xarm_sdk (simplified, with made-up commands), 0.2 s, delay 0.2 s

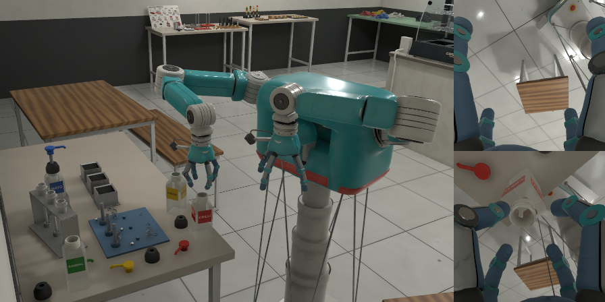R 416 -149 194, -1 -1 -100, -98 22 1, 57, tips 0 -34 123, 36 0 123, 0 36 123, -37 0 123. L 390 140 304, 0 1 -100, 0 -100 -1, 126, tips 0 73 123, 73 0 123, 0 -73 123, -73 0 123. Base. Camera 1237 790 825, -65 -65 -39, -72 70 2
right.set_servo_cartesian([415.8, -149.1, 193.6, 179.7, -0.5, -102.5])
right.set_gripper_position(387)
right.move_thumb(0.0, -34.3, 123.3)
right.move_index(36.5, 0.0, 123.2)
right.move_middle(0.0, 36.5, 123.2)
right.move_ring(-36.5, 0.0, 123.2)
left.set_servo_cartesian([390.4, 140.0, 304.0, -179.7, -0.2, 0.0])
left.set_gripper_position(850)
left.move_thumb(0.0, 72.7, 123.1)
left.move_index(72.8, 0.0, 123.1)
left.move_middle(0.0, -72.8, 123.1)
left.move_ring(-72.8, 0.0, 123.1)
base.move(0.0, 0.0, 0.0)

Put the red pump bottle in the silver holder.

right.set_servo_cartesian([416.4, -141.4, 180.4, 179.6, -0.5, -100.0])
right.set_gripper_position(258)
right.move_thumb(0.0, -30.2, 122.2)
right.move_index(31.0, 0.0, 122.2)
right.move_middle(0.0, 31.0, 122.2)
right.move_ring(-31.0, 0.0, 122.2)
left.set_servo_cartesian([390.2, 139.7, 304.1, -179.7, -0.2, 0.0])
